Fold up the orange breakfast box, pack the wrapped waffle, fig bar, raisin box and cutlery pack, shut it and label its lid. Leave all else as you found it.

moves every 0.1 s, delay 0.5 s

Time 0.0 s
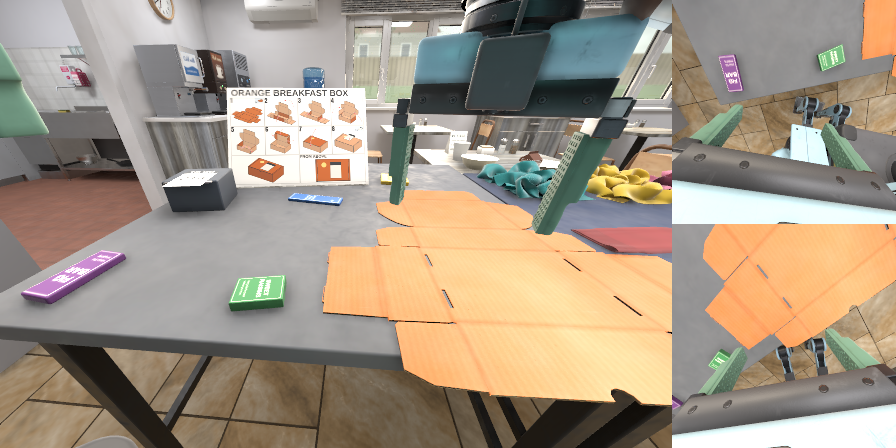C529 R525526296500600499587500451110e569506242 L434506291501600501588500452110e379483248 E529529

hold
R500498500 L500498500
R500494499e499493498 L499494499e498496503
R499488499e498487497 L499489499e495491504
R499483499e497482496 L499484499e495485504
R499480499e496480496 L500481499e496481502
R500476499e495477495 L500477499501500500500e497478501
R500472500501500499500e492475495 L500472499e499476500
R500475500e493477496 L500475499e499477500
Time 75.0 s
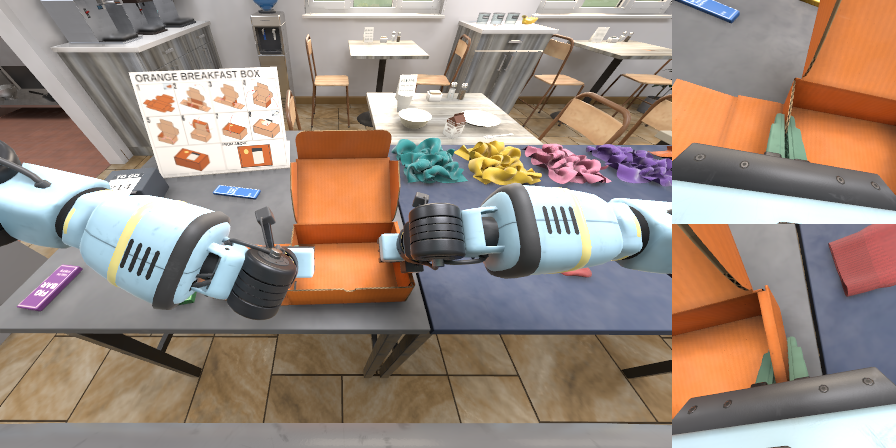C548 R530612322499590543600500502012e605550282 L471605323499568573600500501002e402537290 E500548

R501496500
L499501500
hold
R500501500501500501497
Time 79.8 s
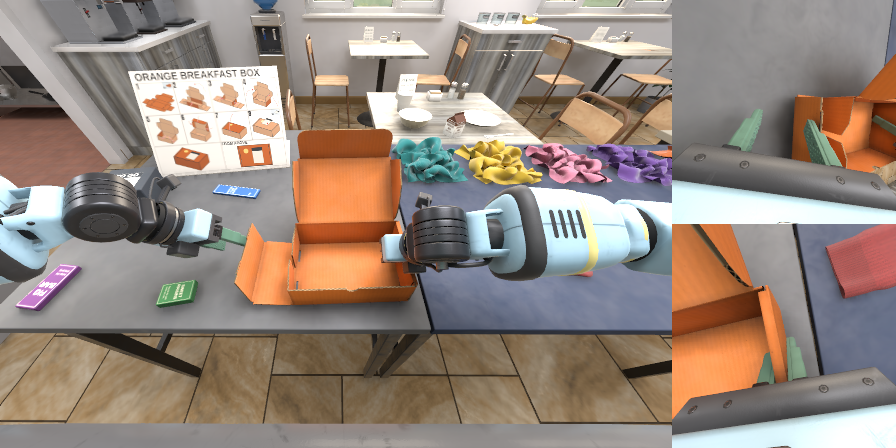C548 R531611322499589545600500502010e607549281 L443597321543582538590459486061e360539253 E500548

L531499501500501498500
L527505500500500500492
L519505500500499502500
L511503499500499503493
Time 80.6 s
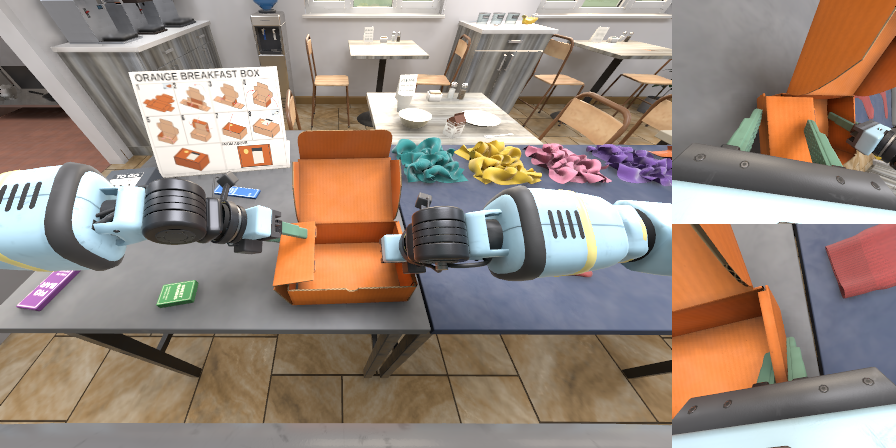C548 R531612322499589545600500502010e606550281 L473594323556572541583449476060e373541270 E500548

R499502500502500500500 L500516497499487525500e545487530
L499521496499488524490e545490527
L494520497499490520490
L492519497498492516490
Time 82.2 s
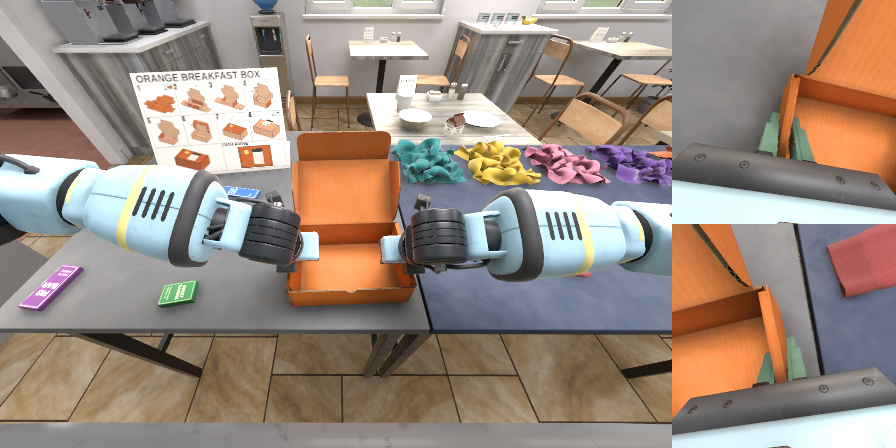C548 R530612322499589545600500502010e606550281 L473608321499588547600499504014e401537289 E500548

L499506500
L499510500
L499515500
L499520500
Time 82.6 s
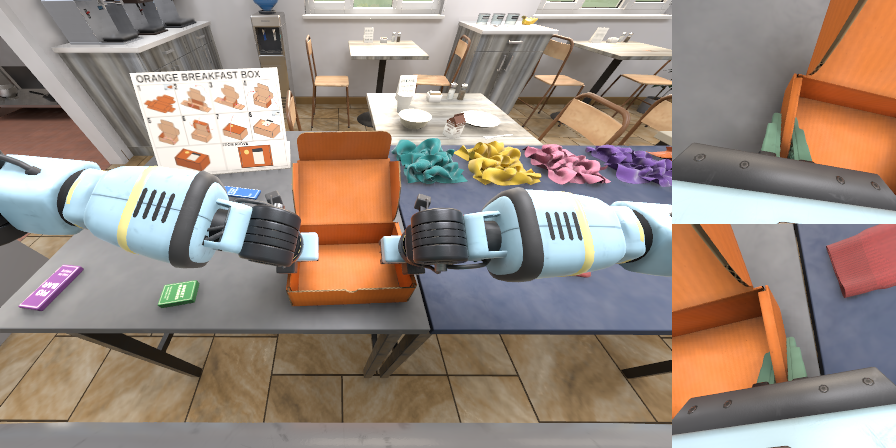C548 R531612322499589545600500502010e606550281 L473608321498588548600500504010e401537289 E500548

L499523500498501500500
L499523500e500510501
L499523500e500509501
hold
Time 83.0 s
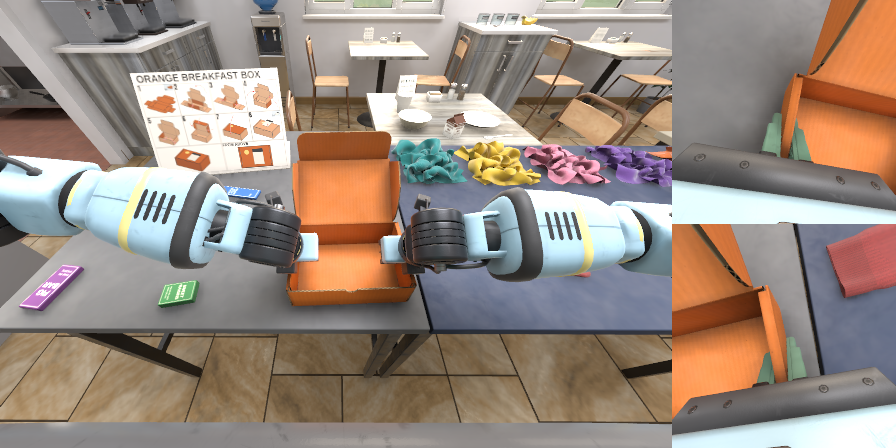C548 R531612323499589545600500502010e606550282 L472608321498587548600500504009e401538290 E500548

hold
hold
hold
hold
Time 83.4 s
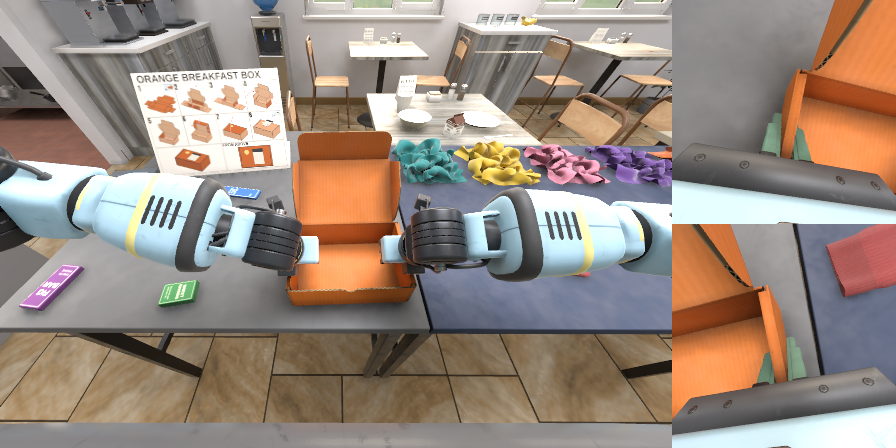C548 R531612323499589545600500502010e606550282 L472610322497587549600501504009e401539290 E500548

hold
hold
hold
R500501502500500500500 L500501502500500500500
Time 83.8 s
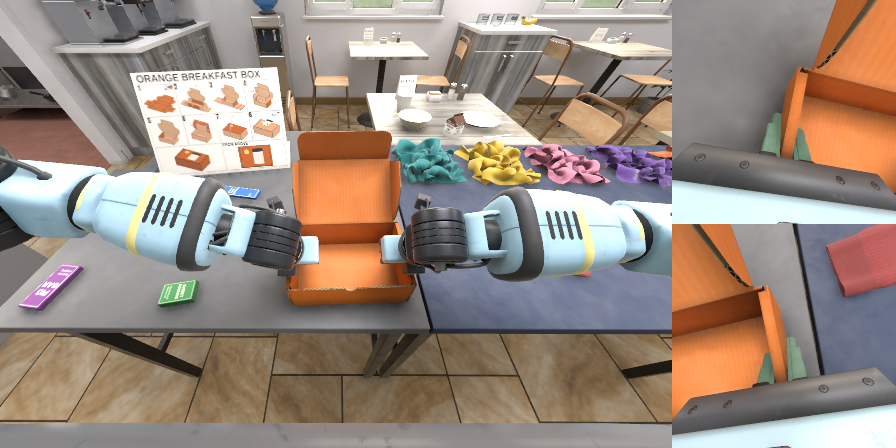C548 R531612322499589545600500502010e606550282 L472611321498588547600500504009e401539290 E500548

hold
hold
hold
hold
R500500500500500500500 L500500500500500500500
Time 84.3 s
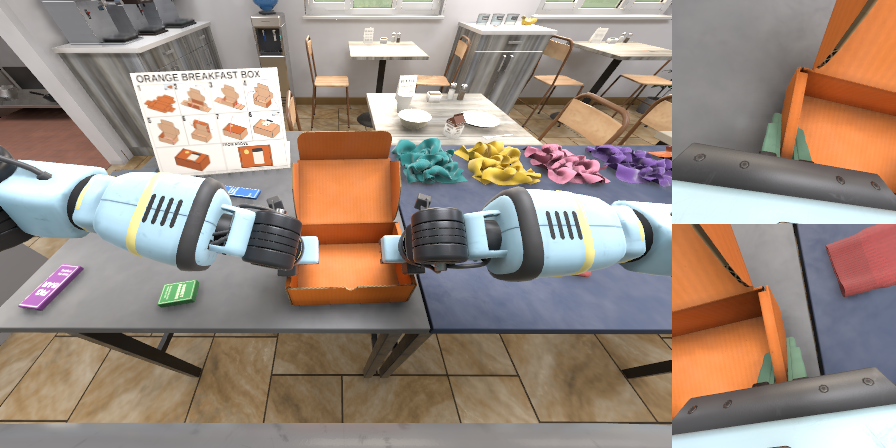C548 R531612322499589545600500502010e606550282 L472611321498588547600500504009e401539290 E500548

hold
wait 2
R500500500500500500517 L500500500500500500517
hold
hold
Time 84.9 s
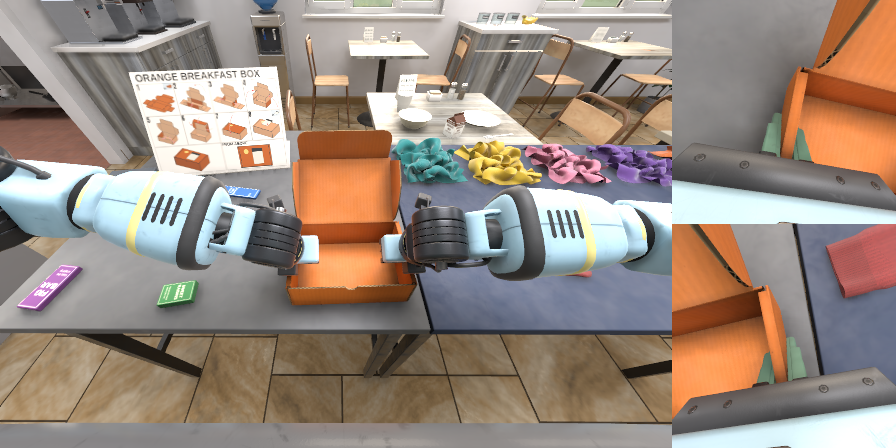C548 R531612322499589545600500502010e606550281 L472611321498589546600500504009e401539289 E500548

hold
R500497500 L500498500
R500481498496500499500 L500487498495501500500
R500463496491500499500 L500473495491501500500
R500453495488500499500 L500460493489501500500
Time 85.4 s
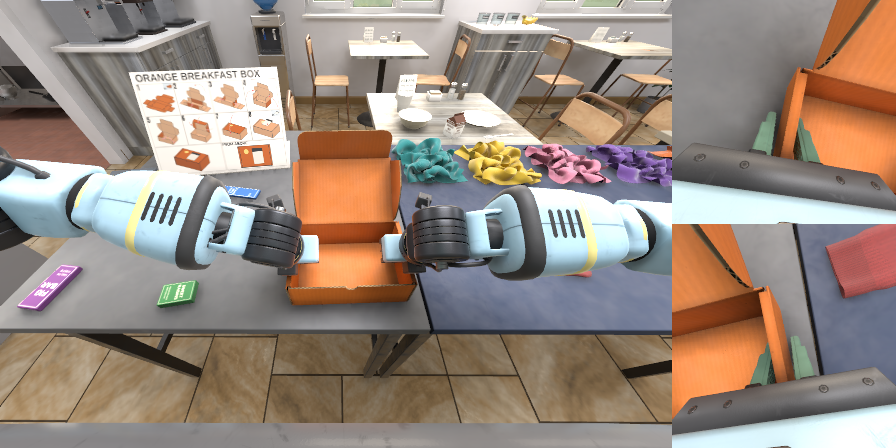C548 R531612322499589545600500502027e607550281 L472610321498589546600500504026e401538290 E500548

R500451495488500499500e498485502 L500455490489500500500e496473494
R500450497492500500500e496472500 L501456482491500500500e496472493
R501455498496500500500 L501461471494500500500
R500471500 L500466461
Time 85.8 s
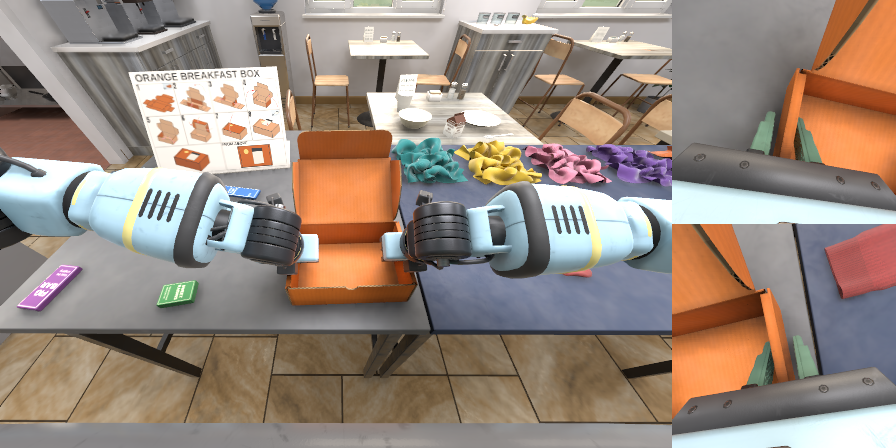C548 R531608322499590543600500502027e606548281 L472608320498590544600500504026e401537289 E500548

R500492499 L499474459
L500485475
hold
hold
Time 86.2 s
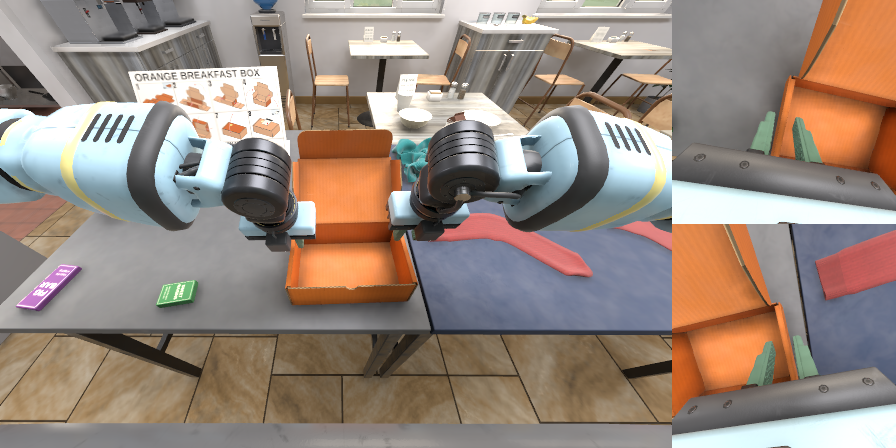C548 R531587319499596528600500503027e606537281 L473590315499595530600500503026e399526286 E500548

L500501500
B500500499
R500500500 B503501491
B507502478
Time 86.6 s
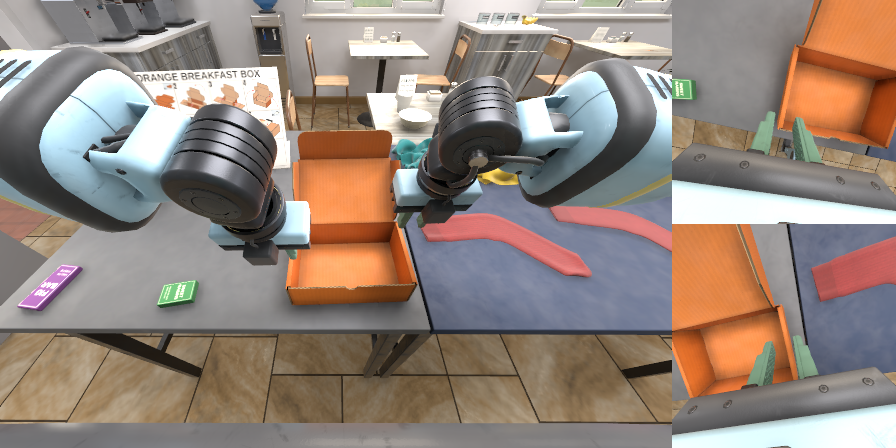C548 R531580319499596528600500503027e605532281 L473579301499596528600500503026e397520284 E500548

B512504463
B516505450
B520506439
B522507432
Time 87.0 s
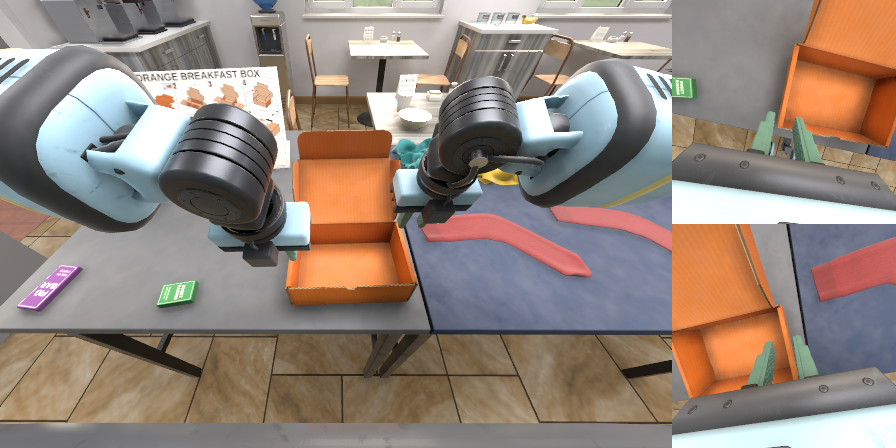C548 R531580319499596528600500503027e605532281 L473579301499596528600500503026e397520284 E500548

B523507428
B523507427
B523506430
B521506436
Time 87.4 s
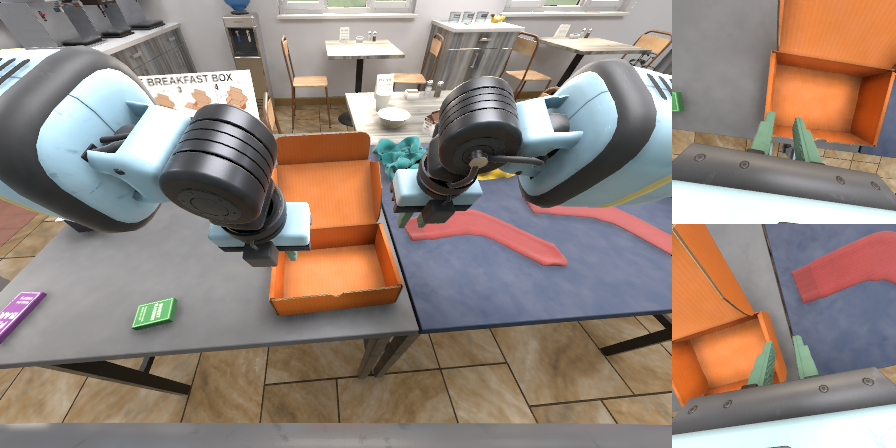C548 R531580320499596528600500502027e605532281 L473579301499596528600500503026e397520284 E500548

B518505444
B514505455
B509503470
B505502484
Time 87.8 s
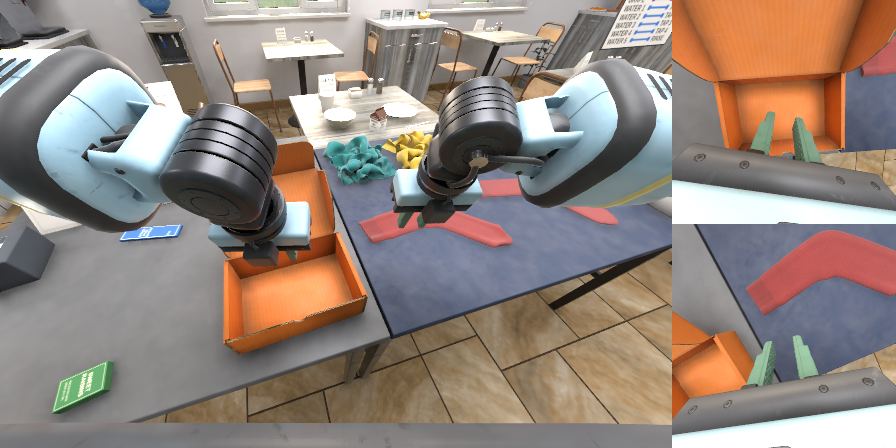C548 R531580320499596528600500503027e605532281 L473579301499596528600500503026e397520284 E500548

hold
hold
hold
hold
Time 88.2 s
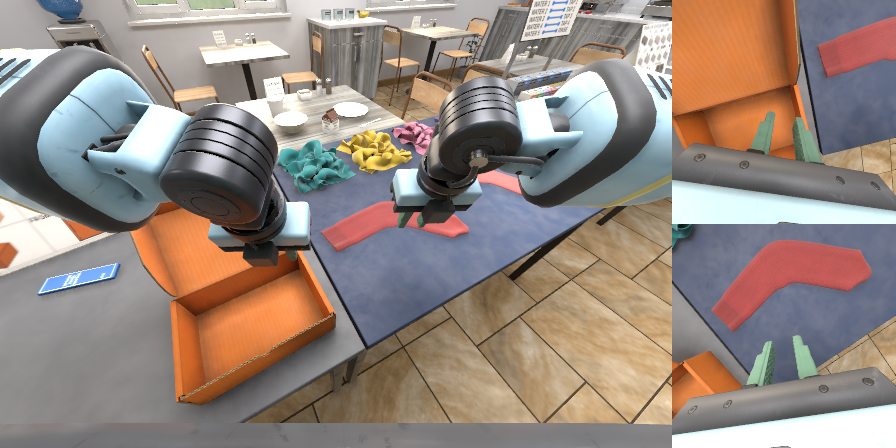C548 R531580319499596528600500503027e605532281 L473579301499596528600500503026e397520284 E500548

hold
L491475507499511503540
L482450513499523507540
L478440515499527508540
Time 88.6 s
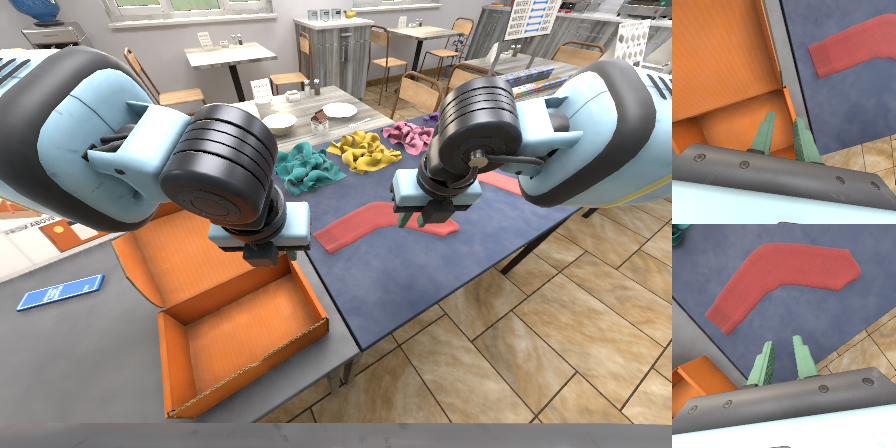C548 R531580320499596528600500503027e605532281 L473579301499596528600500503026e397520284 E500548

L478442516499528509540
L476448518499527509540e489485486
L471455521499527508529e490489487
L466466525498527508500e487497489
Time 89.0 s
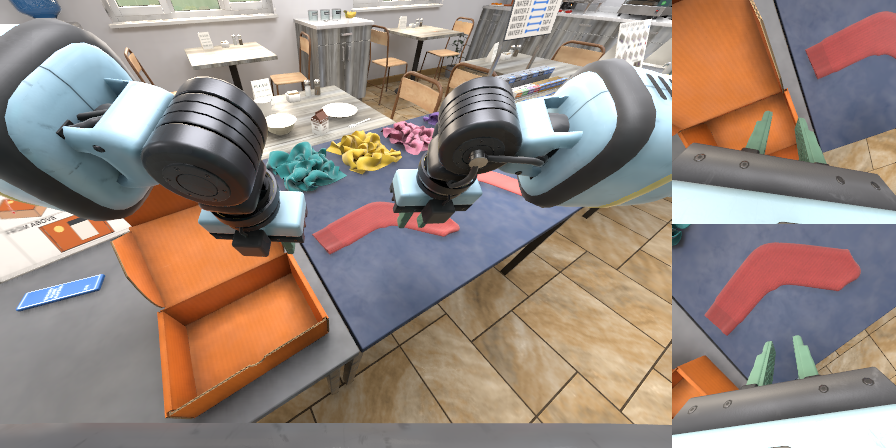C548 R531580319499596528600500503027e605532281 L470572302499596527600503492040e396519283 E500548

L460476529498528508500e486503491
L454486533499528508500
L450494536499528508500
L449499537498527508500
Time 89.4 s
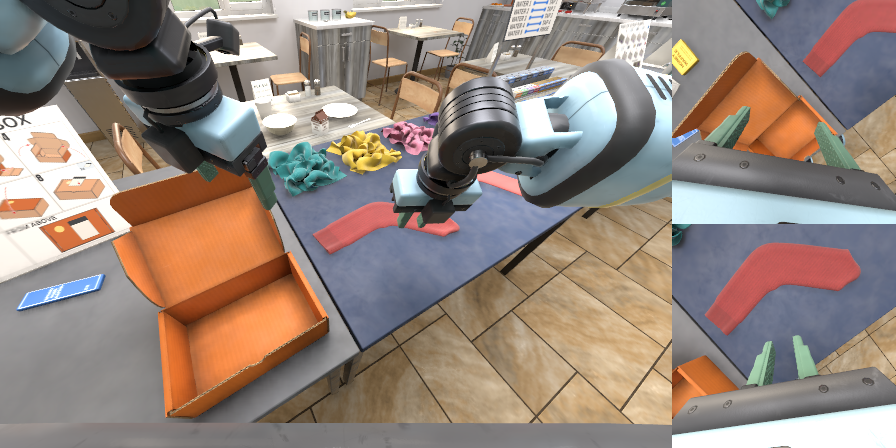C548 R531580320499596528600500503027e605532281 L460549309498596527587515453098e389511276 E500548

L448501538498527508500
L447502538499528508500e494507498
L446501538499528508500e498503500
L447502538499528508500e503501504
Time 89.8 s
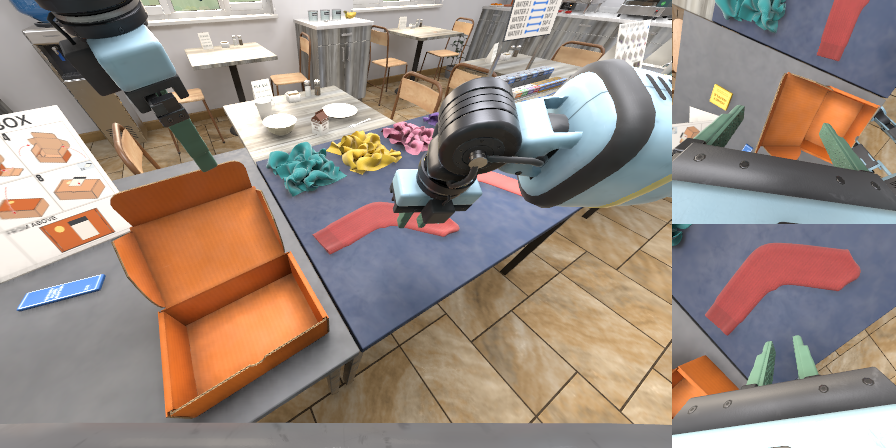C548 R531580320499596528600500503027e605532281 L442539322498597525559521422105e383512272 E500548

L449505537498528508500
L454513534498528508500
L460522530499528508500
L467534525499528507500
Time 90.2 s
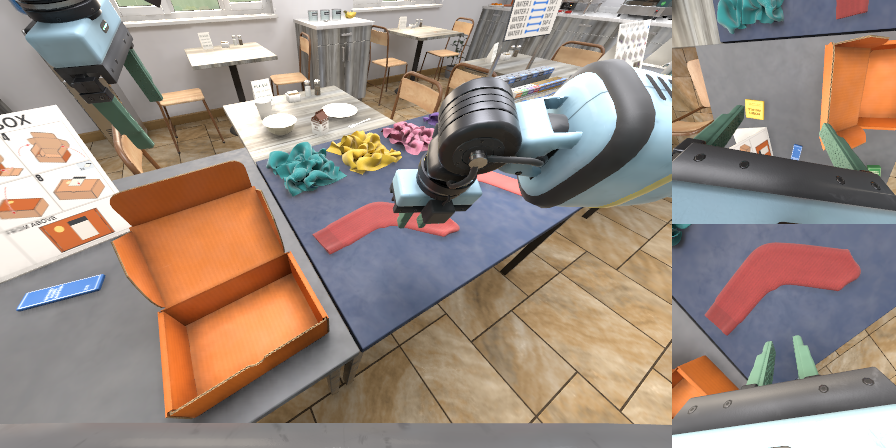C548 R531580320499596528600500503027e605532281 L420539338497597523520523405105e379517270 E500548

L474544520498528507500
L479554516498528507500
L483560513498528507500e495525501
L484563511498528507500e496524502
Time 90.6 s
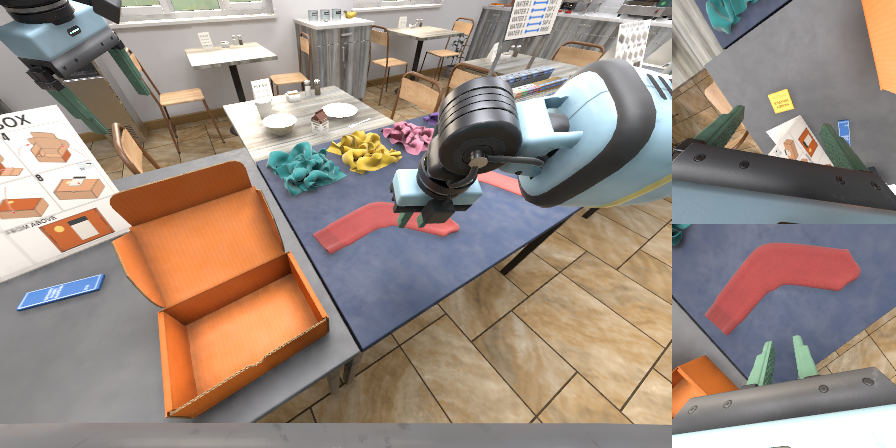C548 R531580320499596528600500503027e605532281 L399542353496598521478520404105e381518273 E500548

L485563510498528506500e499524503
L485559510498526506500
L487552509498523505500
L492534506499515504500
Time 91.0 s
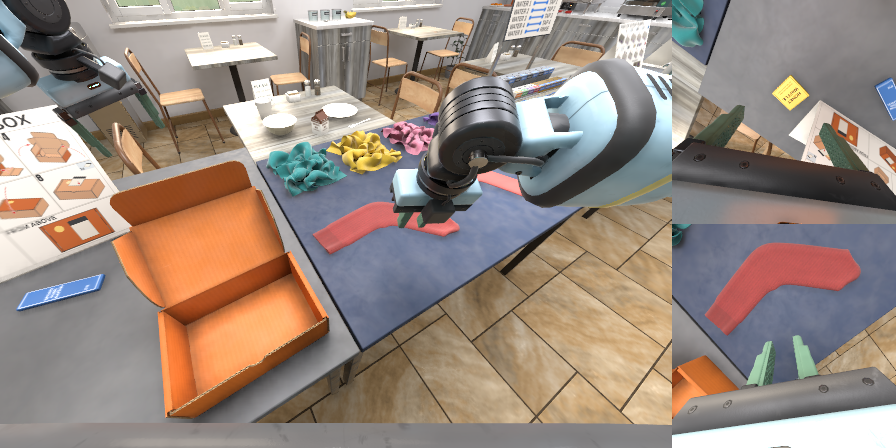C548 R531580320499596528600500503027e605532281 L388562361495598520440513421105e382527276 E500548

L497516502500507502500
hold
L500500500500501500500
hold
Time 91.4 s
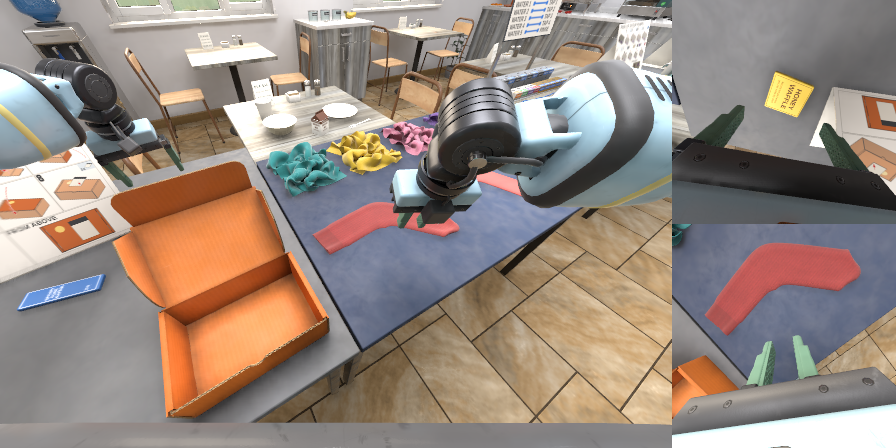C548 R531581320499596528600500503027e605533281 L381588365493598519413503450105e382537278 E500548

hold
L498516501500499500497
L497531501
L497536501500500501500
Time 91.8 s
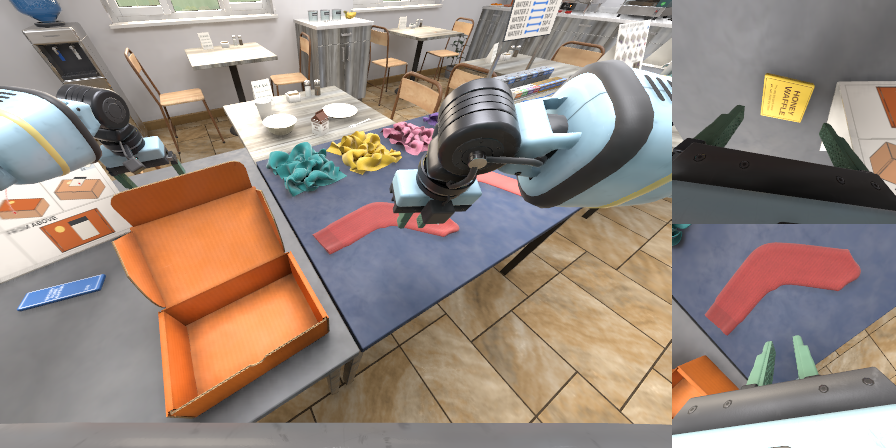C548 R531581320499596528600500503027e605533281 L380595366492598519409501460105e383542279 E500548

L498531502
L498525501
L499520501
L499512501
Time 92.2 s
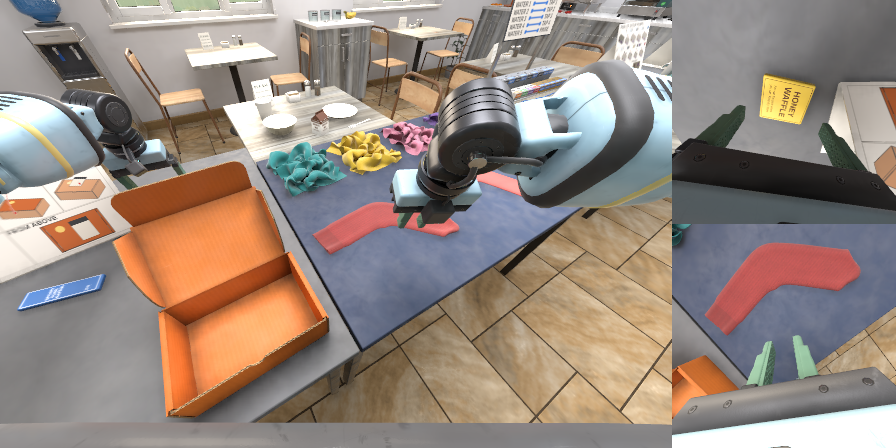C548 R531580320499596528600500503027e605533282 L379599367492598519409500459102e383543280 E500548

hold
hold
L500502500500499501479
hold
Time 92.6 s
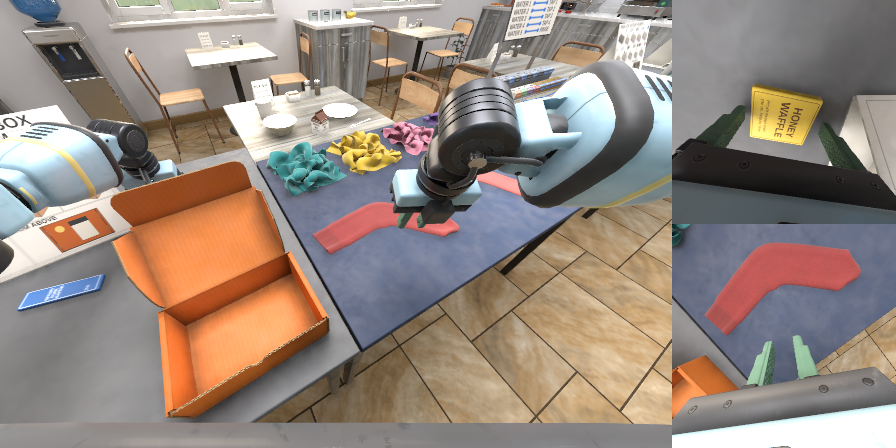C548 R531581320499596528600500503027e605533281 L378611367491598519409500460102e385550281 E500548

hold
hold
hold
hold
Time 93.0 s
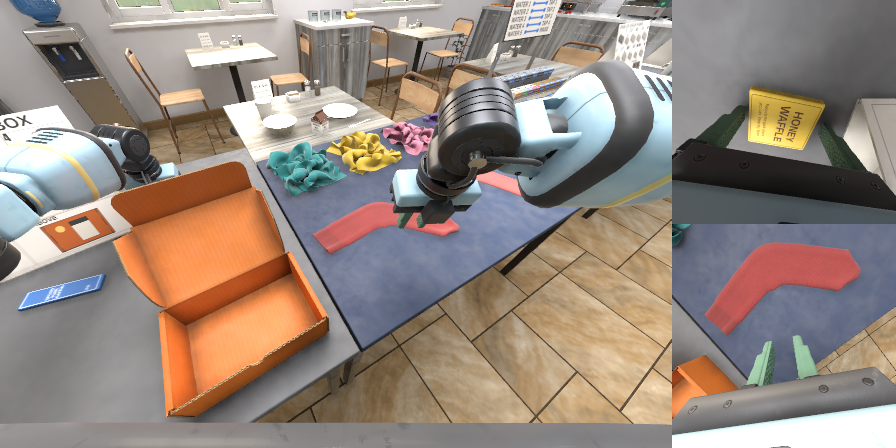C548 R531580320499596528600500503027e605533282 L378613368492598519408501460101e386551281 E500548

L498489500
L498476500
L500466501e497481500
L500469500
L500480500
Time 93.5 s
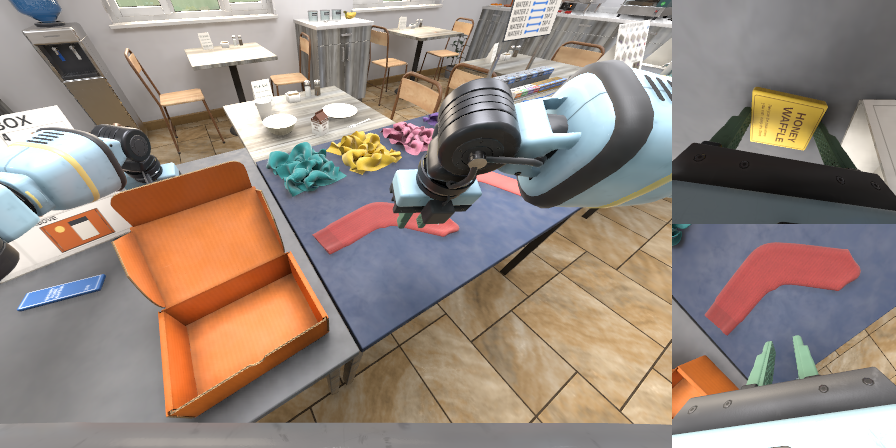C548 R531581320499596528600500503027e605533281 L378613368492598520409501459084e385551281 E500548

hold
hold
hold
hold
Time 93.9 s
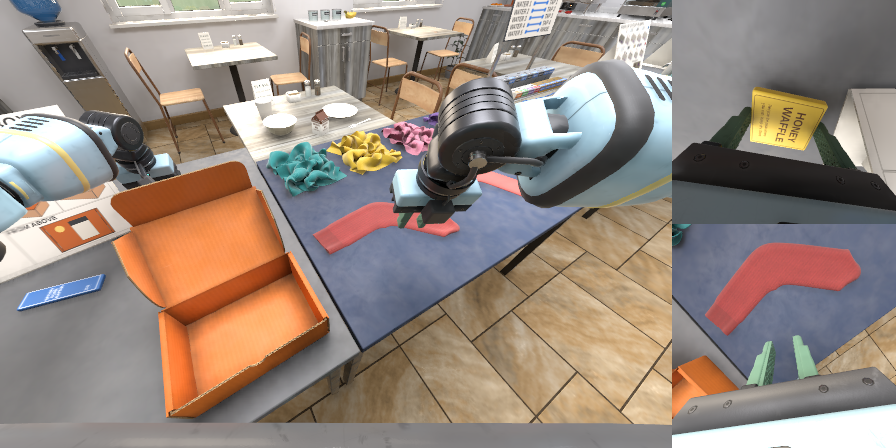C548 R531580320499596528600500503027e605532281 L378604368491598519409500459084e385547280 E500548

R500495500e500495499 L500494500e501495500
R500487500e500486498 L500486501e503487499
R500478500501500500500e499480497 L501477501e504481499
R500475500e499479497 L501475500501501500500e503480499
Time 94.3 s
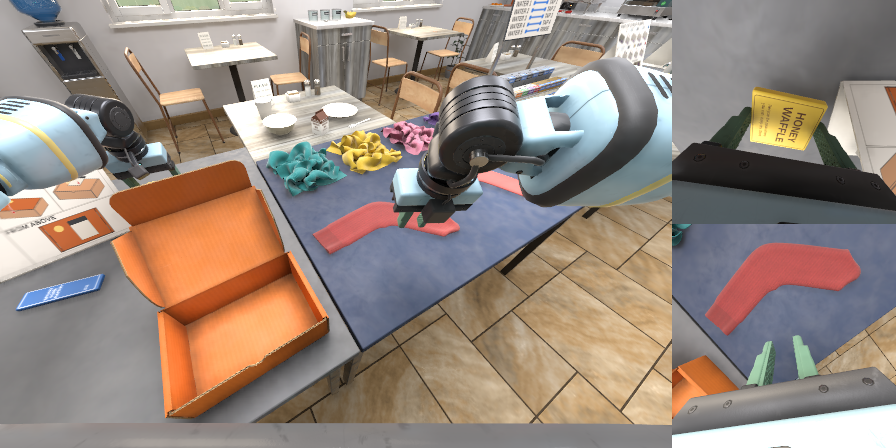C548 R531580319499596528600500503027e605532281 L378599367491598519409500459084e384544280 E500548

R500476500e499477496 L500475500e504479499
R500476500e499475496 L500475500e506476500
R500478500500500500500e499475496 L501478500e507477500
R500481499e499478496 L500480500e508480500
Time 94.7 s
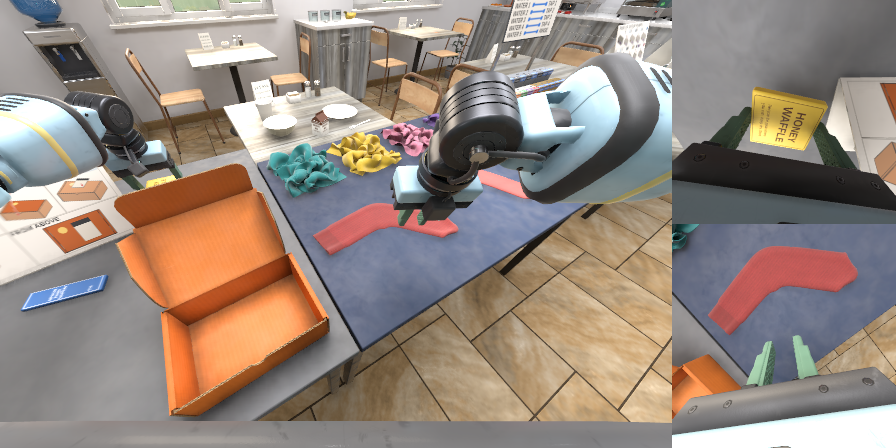C548 R531579320499596528600500503027e605532282 L378598368491598519409500459084e385544281 E500548

R500482500e499478495 L499481500e509481500
R500482500e499478495 L500483500e510481501
R500485500e498480495 L500486499e512483501
R500489500e498481495 L501491499e520485503
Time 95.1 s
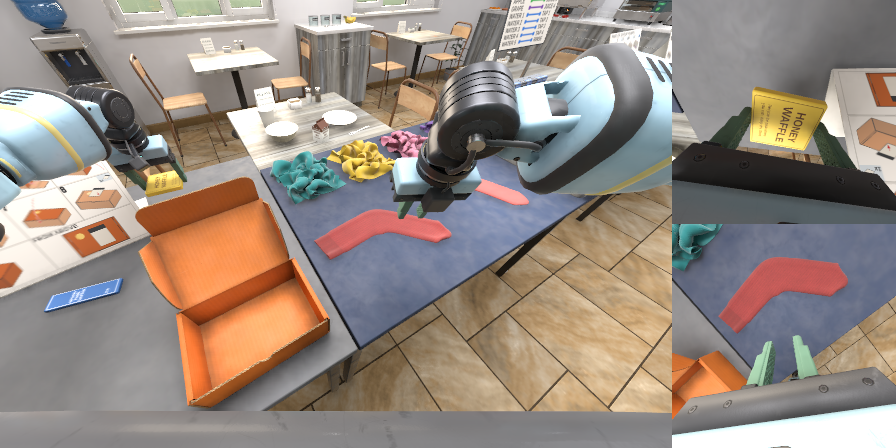C548 R531577324499596529600500503027e605532283 L378596372492598520408500460084e387544284 E500548

R500497500499500500500e498487496 L500499499499499500500e519491504
L500505499e511500504
R500504500 L499506499499500500500e502504502
Le498499501
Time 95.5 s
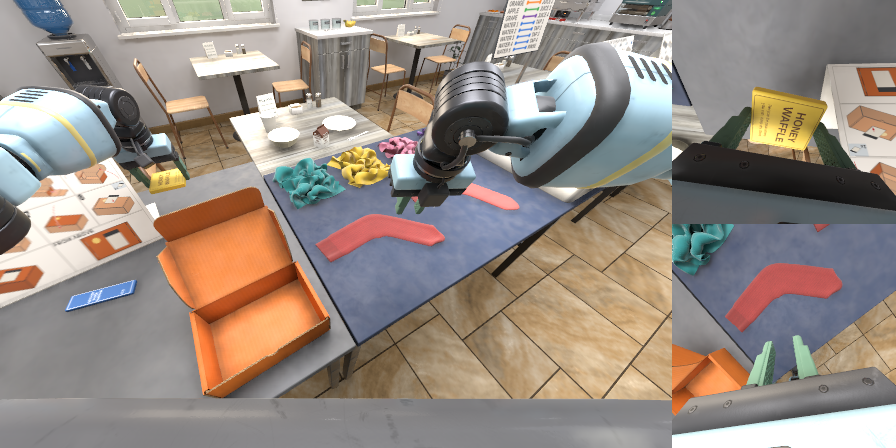C548 R531579327499596529600500502027e604531285 L378597376491598520408500460084e390545288 E500548

L500496500
L501497500
L504486497
L510471492
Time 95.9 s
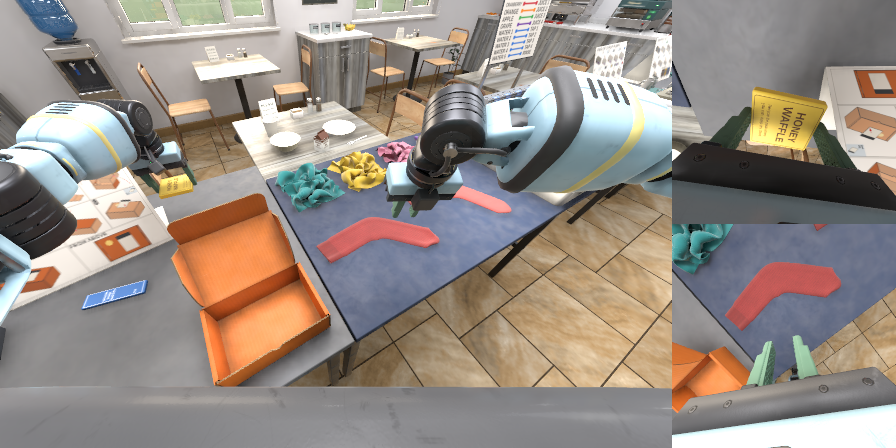C548 R531585331500596527600500503027e603533287 L378604379491598519409500459084e397548293 E500548

L513460487500499500500
L517454484
L520448482500499500500e482474486
L524450479500498500500e484474484
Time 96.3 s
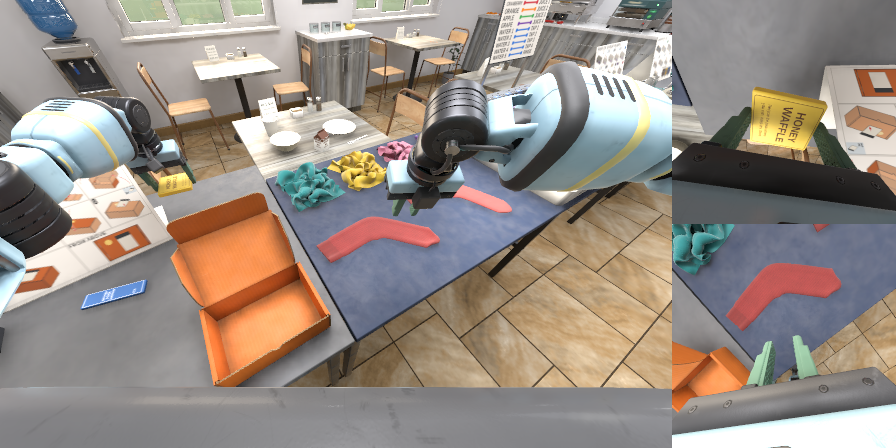C548 R531584331500596528600500503027e603533287 L378602379492598519409500459084e396548293 E500548

L528457475e486479486
L532467470e486484486
L536477466499499499500e487488487
L541485463499498500500e488491486
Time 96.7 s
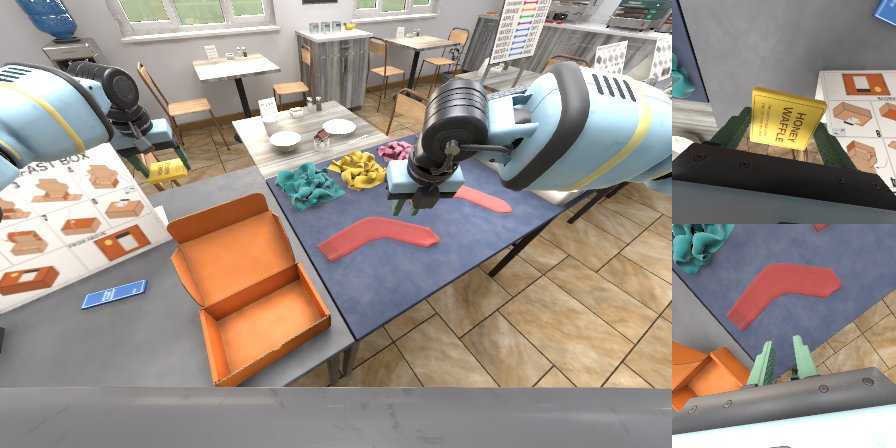C548 R531584331499596528600500503027e604533287 L385585373491598519409500459084e387540287 E500548

L545493460
L548497457500499499500
L547499456499498499500
L548499456e501493499
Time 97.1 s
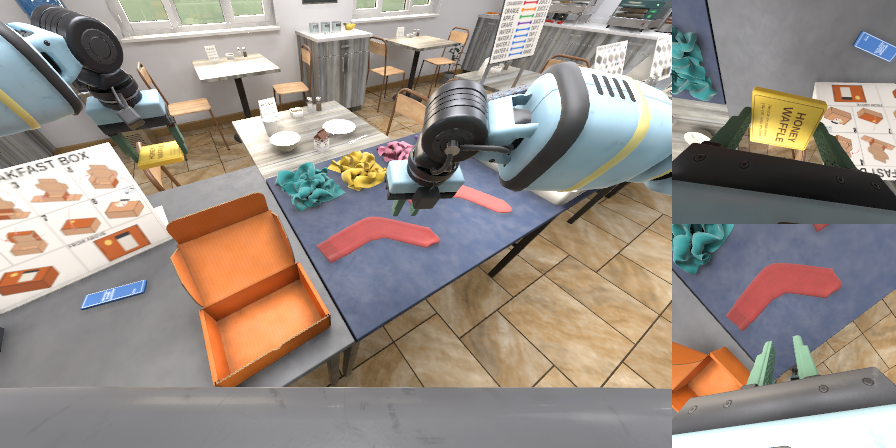C548 R531584331499596528600500503027e603533287 L397569361490598519410500457084e380531280 E500548

L549500457499499499500
L549500457
L548501457499499500500
L544507459499498500500
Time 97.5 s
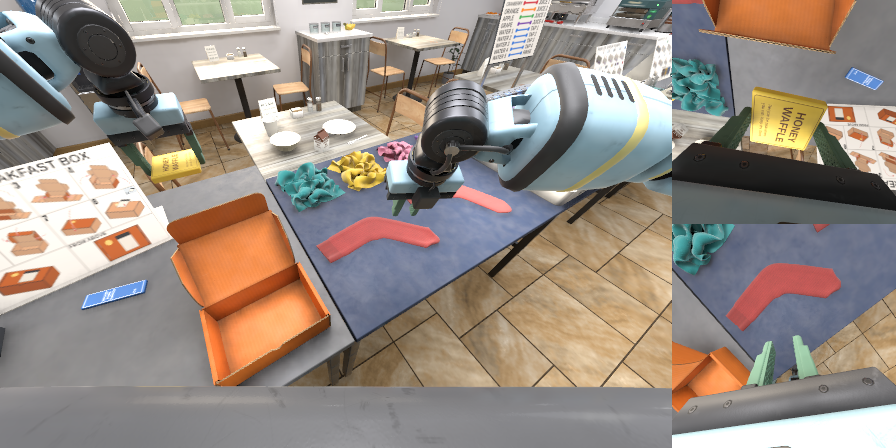C548 R531584331499596528600500503027e603533287 L416566344490598520411500455084e375528275 E500548

L541514462e516496513
L536525468499499499500e517500514
L531534473e516507515
L525545478499499499500e516515516
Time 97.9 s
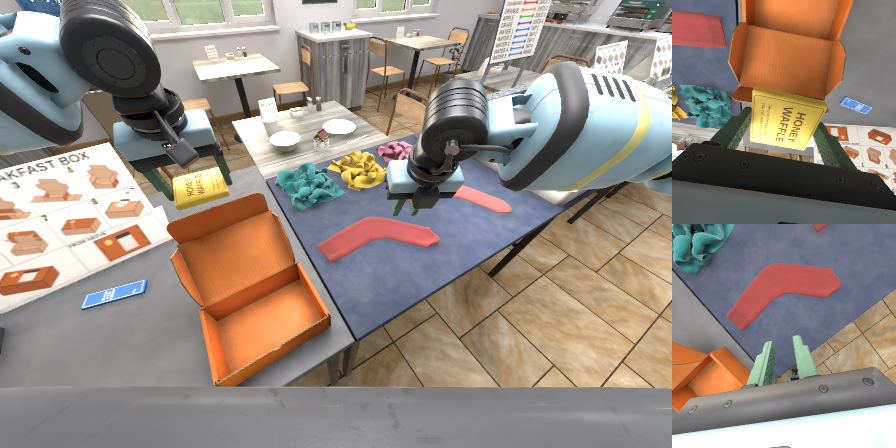C548 R531584331500596528600500502027e603533287 L436566326490598519412500453084e376526276 E500548

L520553482
L517559483500499500500
L517558484500499500500
L516559484500498500500
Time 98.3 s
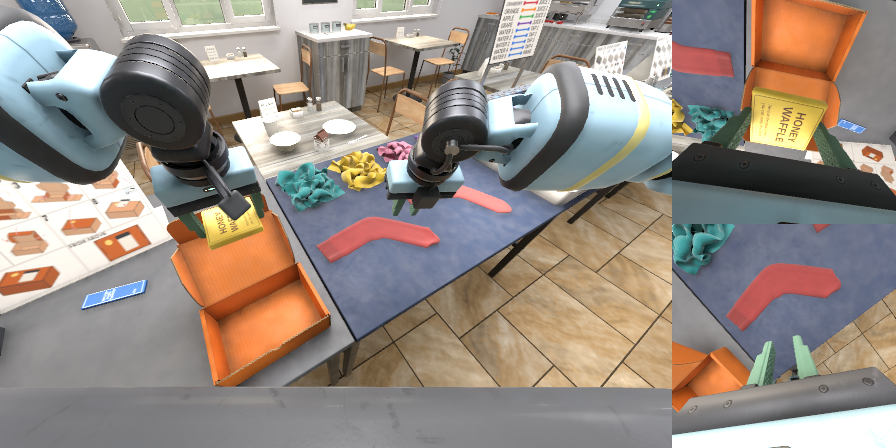C548 R531584331500596528600500502027e603533287 L451572312489598519413500451084e383524281 E500548

L515558485e520533512
L511539490e514521508
L505516496500500499500
hold
